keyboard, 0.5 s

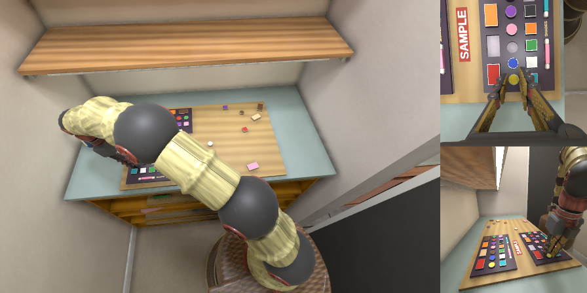R -365 731 403, 30 95 3, 10 0 -99, 24. Camera 779, 0 84 55, 100 -1 0

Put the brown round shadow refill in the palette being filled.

> r10 z6
